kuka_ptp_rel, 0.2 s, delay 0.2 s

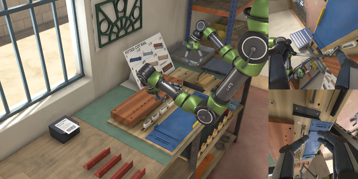R joints 17 22 95 28 -99 159, 561 -299 200, -28 19 -94, -92 -34 20, 22, tips 0 -20 146, 12 19 147, -12 19 147. L joints 1 16 94 27 -106 -134, 493 82 197, -48 -69 -54, 63 15 -76, 117, tips 0 67 146, 12 -66 147, -12 -67 147. Torso joints 704. Base. Camera -137 1187 1033, 53 -66 -54, -79 -62 -2

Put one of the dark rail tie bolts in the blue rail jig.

R: PTP_REL {A1 3.62, A2 -3.13, A3 -1.09, A4 -2.01, A5 10.16, A6 -1.36}
L: PTP_REL {A1 -4.22, A2 -1.24, A3 3.10, A4 -12.52, A5 0.13, A6 -7.82}
L: GRIP(102.2)
